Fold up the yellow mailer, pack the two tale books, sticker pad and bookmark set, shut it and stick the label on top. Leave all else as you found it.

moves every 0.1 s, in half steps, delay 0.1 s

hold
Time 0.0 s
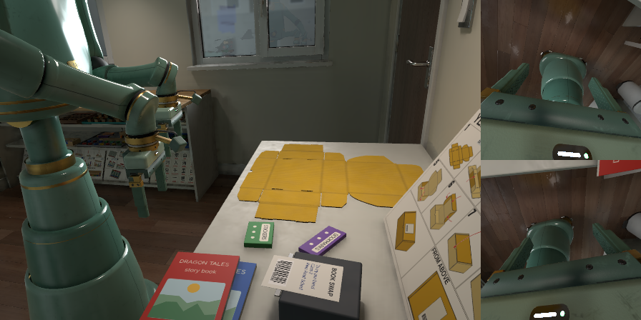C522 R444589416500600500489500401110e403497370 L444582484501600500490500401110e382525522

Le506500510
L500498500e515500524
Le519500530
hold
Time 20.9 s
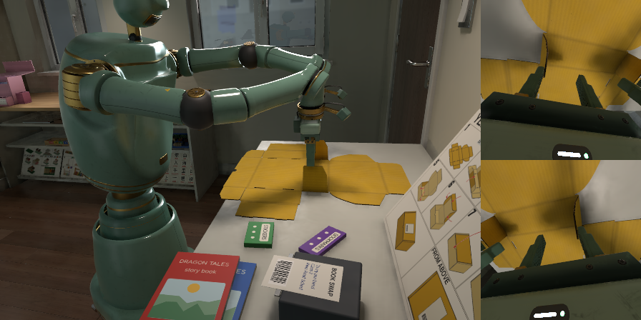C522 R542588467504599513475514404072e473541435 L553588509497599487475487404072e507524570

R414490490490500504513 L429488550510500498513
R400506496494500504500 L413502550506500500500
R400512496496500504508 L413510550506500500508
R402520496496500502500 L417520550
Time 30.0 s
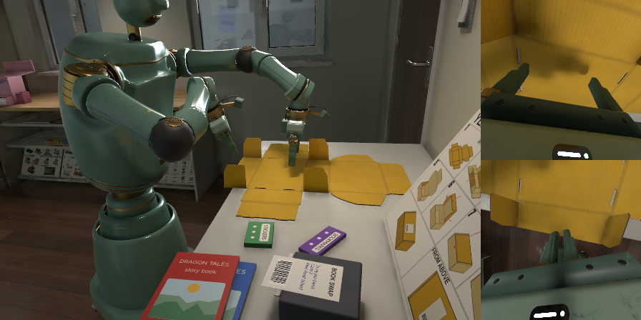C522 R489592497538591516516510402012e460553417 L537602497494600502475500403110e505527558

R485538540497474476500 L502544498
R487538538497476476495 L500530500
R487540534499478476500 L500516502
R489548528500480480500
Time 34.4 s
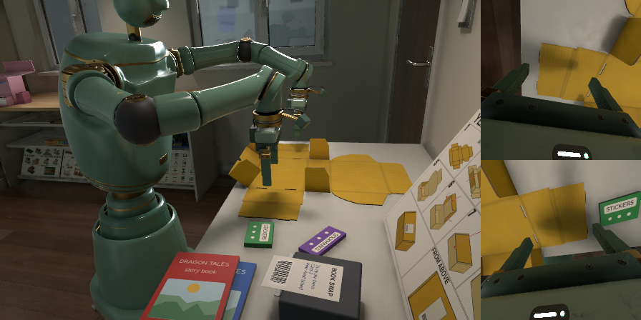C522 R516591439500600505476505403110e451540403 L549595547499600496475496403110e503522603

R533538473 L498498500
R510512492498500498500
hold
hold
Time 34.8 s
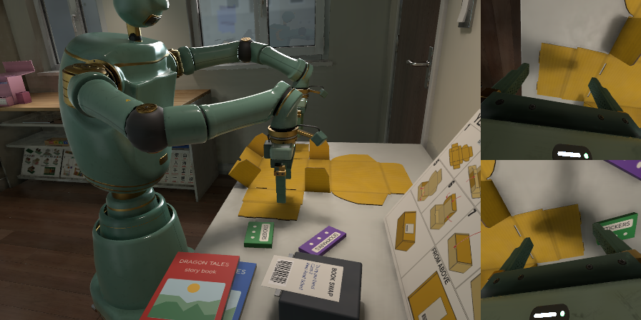C522 R520596435500600504476504403110e453543405 L548595547499600496475496403110e503522603

hold
hold
R500498502
hold
R500498502
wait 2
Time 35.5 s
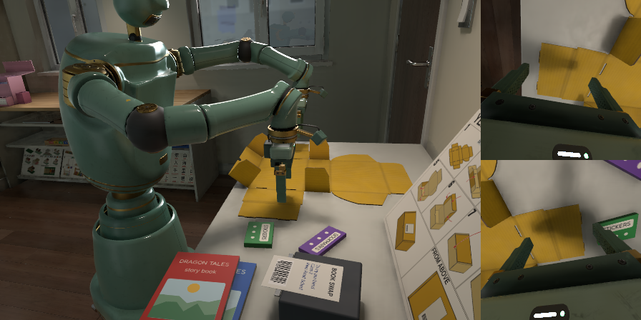C522 R521596435501600504476504403110e453543406 L548595547499600496475496403110e503522603

R502532502 L500532500
R504562502 L502564500
R506566502 L504566500
R504550502 L502550500e504522490
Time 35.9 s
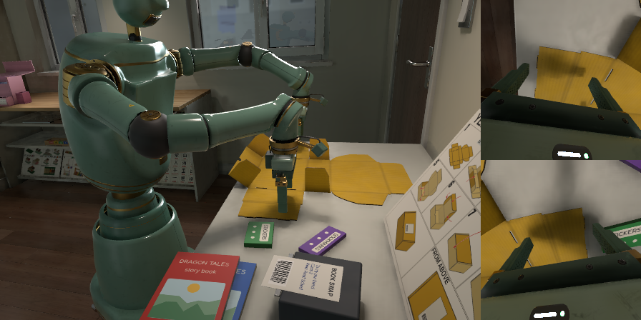C522 R522606436501600504476504403110e453548408 L549606547498600496475496403110e504528601

R500534502 L498534500500498498500
R500522500 L500520500
R500510500 L500512500
hold
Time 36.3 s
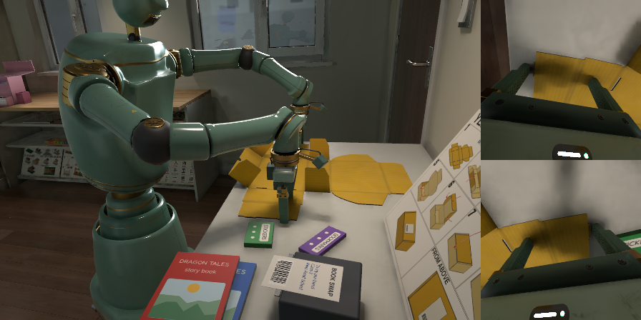C522 R522610436501600503476503403110e454551409 L549610547500600497476497403109e505529600

hold
hold
R500504502 L498506498
R500502506 L498500494
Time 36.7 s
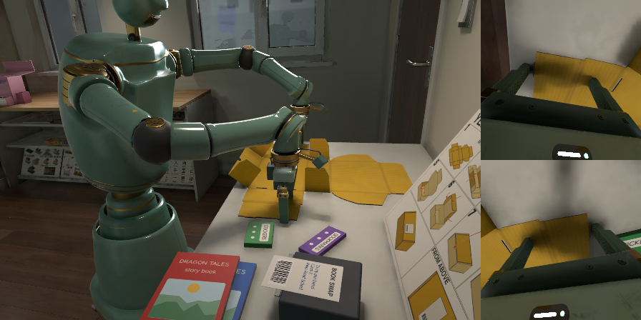C522 R522610436501600502476503403110e454551409 L549610547500600498476498403110e505529599

R502502512 L496500488
R502502518 L494500482
R502502514
hold
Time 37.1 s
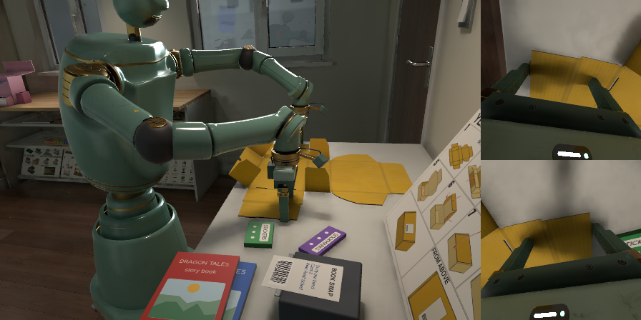C522 R522610437501600502476502403110e454551410 L549610545500600498476498403110e505529599

hold
R502488510 L498486490
R502474512 L496472488
R502464516504498498500 L494464486
R500464520 L492464482
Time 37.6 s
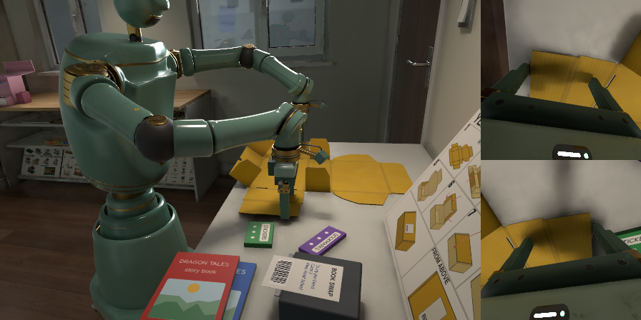C522 R523607437501600502476502403110e455549409 L549607545500600498476498403110e505528599

R503468526 L493468478496502502500
R505470528 L491470474
R507472532 L491472470
R505482530 L491482472
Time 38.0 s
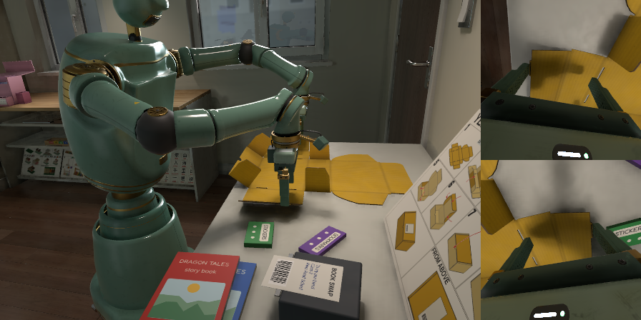C522 R523599441501600501476502403110e457545410 L548598542500600499476499403110e505523598

R498518498 L500518504
R491552466 L507552536
R491560470 L507560530
R496544492 L502544510
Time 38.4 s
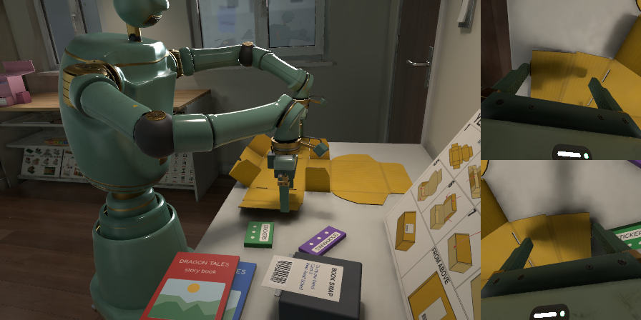C522 R522606437501600503476503403110e455547409 L549605546499600498476497403110e505526599

R498522506 L496522494
R500502510 L496502490
R502482510 L496482490
R502466512 L496466490
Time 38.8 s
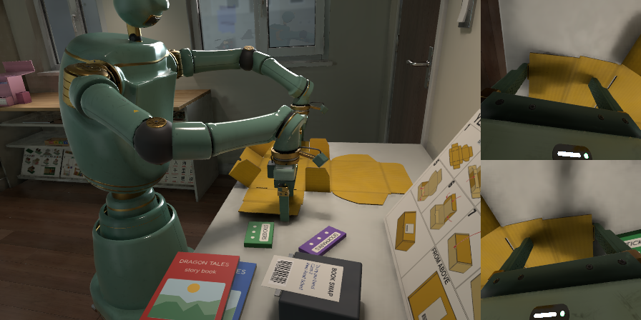C522 R522609438501600504476504403110e454550409 L549609545499600497476497403110e505530599

R502460516 L496460484e500472494
R502462520 L494462482
R505466526 L491464476
R505470532 L491470472
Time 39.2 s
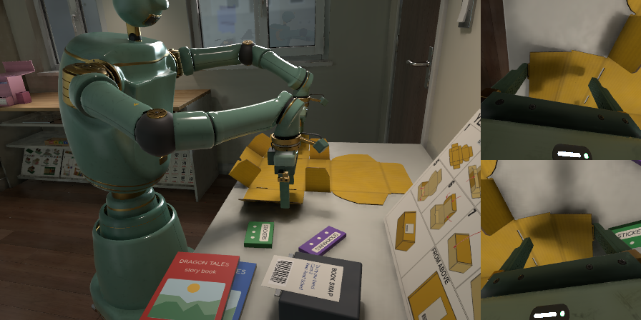C522 R523601441501600503476504403110e456546409 L548601542499600497476497403110e505524599

R507474536 L491474464
R507480538502500500477 L489480462498500500477
R505492526500500500500 L491492476500500500500
R502502510498500500460 L496504492502500500460
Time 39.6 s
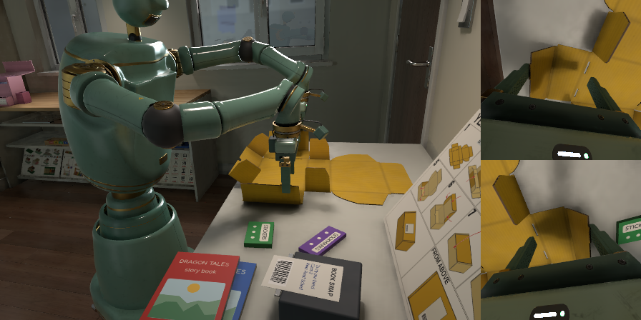C522 R525596447501600503476503403087e459543413 L546596535499600497476497403088e506521594

R498512492498500502460 L502512510504500500460
R493520478496500502460 L505520522504500500460
R493532476496500500468 L505532524502500500468
R494546484500498500490 L504542520502500500484
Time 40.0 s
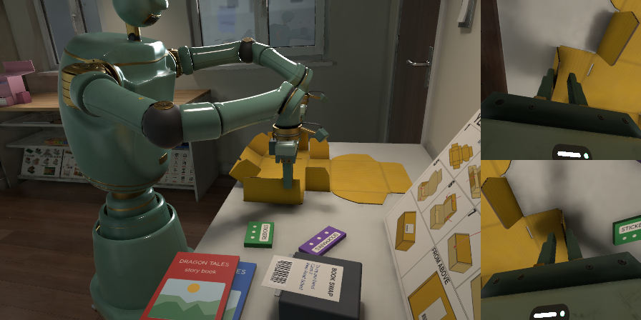C522 R524598444501600500476500403016e459544412 L547599538500600500476500403016e506522594

R498534486 L504528512
L500506504
hold
R498500500 L498500500
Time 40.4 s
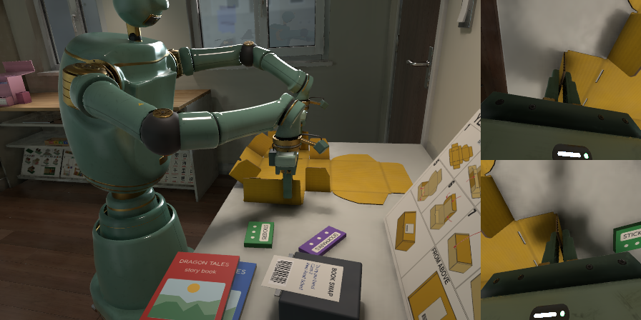C522 R523604442500600500477500403009e458547412 L548604541500600501476501403009e506525595

R498500500500500500491 L498500498500500500491
L498500500
R498500500
hold
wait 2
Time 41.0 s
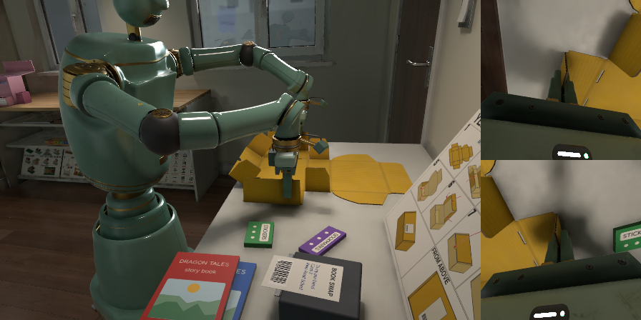C522 R523604442500600500476500403002e457547411 L548604541500600501476501403003e506525595

R500486502 L500486498
R500472504 L498472496
R500460510500500500500 L496460490
R502456516 L496454484498502500500
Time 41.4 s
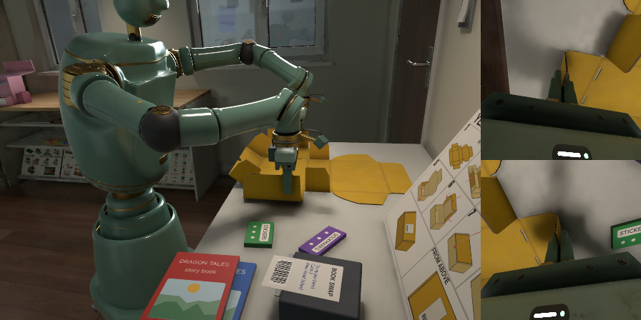C522 R523600442500600500476500403002e458545411 L547600540500600501477501403003e505524596

R505454526 L493454476
R507456532 L491456470
R509460538 L489460464
R509466544 L489466458
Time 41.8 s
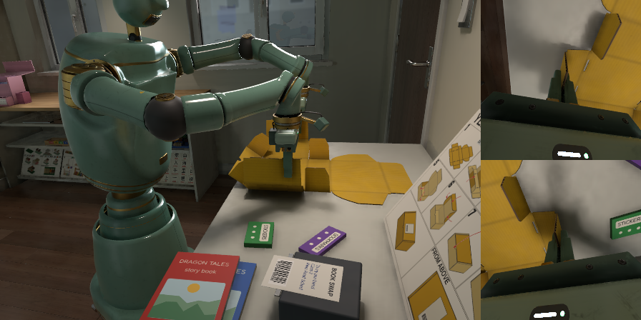C522 R525591447500600499476499403002e460540413 L546590535500600501477501403003e505518593

R511474548 L489472452498502500500
R511480550 L489480450
R513488554 L487488448
R511496550502500500510 L487496452498502500510
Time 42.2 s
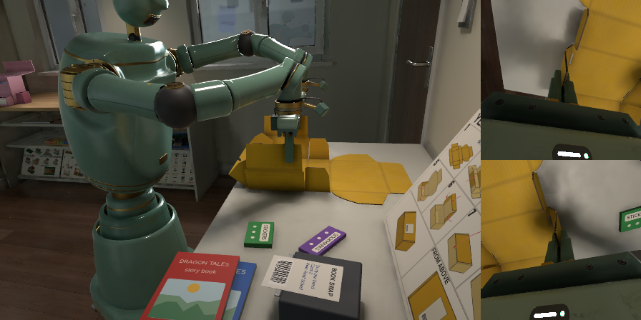C522 R527585457500600499476499403002e465535418 L544585526500600501477501403003e506515587

R504500520502500500508 L496500482498502500508e500494486
R496498484502500500525 L504496516498502500522
R491484466 L509482534
R489466460502500498527 L509466540498500500529
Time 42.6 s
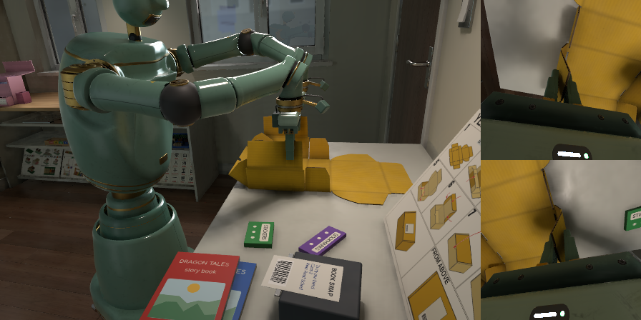C522 R527584458500600499476499403012e467534421 L544584524500600501476501403011e506513584

R491444466 L507444534
R498436480500500500507 L506436520500502500536
R522474495498500498500e512494516 L522474493500502496500
R548522507498500494507 L541522471500500492525
